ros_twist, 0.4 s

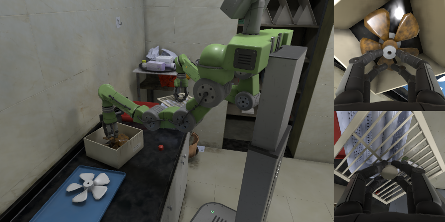R 506 -273 196, 0 0 -100, -87 -50 0, 6, tips 20 -10 145, 18 12 145, -18 8 145, -18 -10 145. L 643 228 117, 1 0 -100, -92 39 -1, 25, tips 18 20 147, 18 -21 146, -18 -11 144, -18 11 144. Base. Camera -236 938 788, 52 -74 -43, -82 -58 0

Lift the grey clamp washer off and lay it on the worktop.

right_twist: {linear: {x: 0.000, y: 0.000, z: 0.000}, angular: {x: 0.00, y: 0.00, z: 0.00}}
right_gripper: {position: 0.000}
right_thumb: {thumb_x: 0.000, thumb_y: 0.000, thumb_z: 0.000}
right_index: {index_x: 0.000, index_y: 0.000, index_z: 0.000}
right_middle: {middle_x: 0.000, middle_y: 0.000, middle_z: 0.000}
right_ring: {ring_x: 0.000, ring_y: 0.000, ring_z: 0.000}
left_twist: {linear: {x: -0.104, y: -0.031, z: 0.060}, angular: {x: 0.01, y: 0.01, z: -0.25}}
left_gripper: {position: 0.011}
left_thumb: {thumb_x: 0.000, thumb_y: 0.008, thumb_z: 0.002}
left_index: {index_x: 0.000, index_y: -0.013, index_z: 0.004}
left_middle: {middle_x: 0.000, middle_y: -0.011, middle_z: 0.004}
left_ring: {ring_x: 0.000, ring_y: 0.011, ring_z: 0.005}
cmd_vel: {linear: {x: 0.000, y: 0.000}, angular: {z: 0.000}}
